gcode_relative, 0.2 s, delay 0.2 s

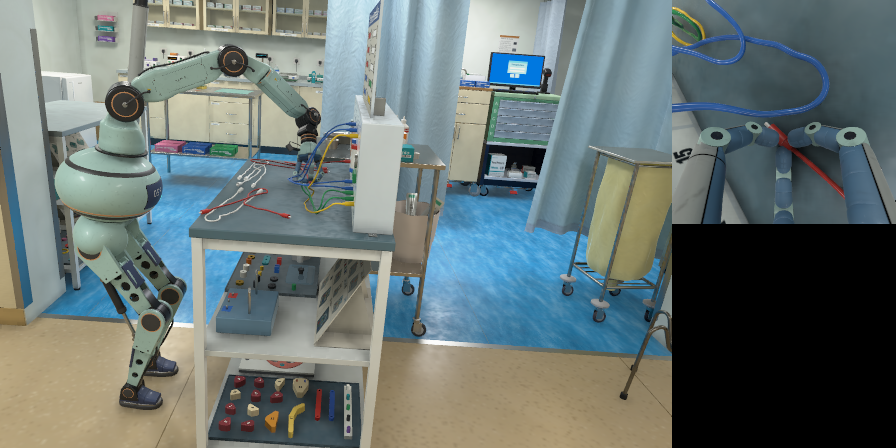R 592 82 867, 10 -56 -82, -14 81 -57, 12, tips 0 -15 133, 12 7 133, -12 6 133. Base. Camera 658 -1708 1336, 2 94 -33, 100 0 7

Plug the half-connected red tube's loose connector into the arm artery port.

G91 G1 X0.0 Y0.0 Z0.0 A0.0 B0.0 C0.0 S6.5
M100 (thumb) 0.0 0.6 -1.4
M100 (index) -0.4 -0.4 -2.0
M100 (middle) 4.3 -3.1 -1.9
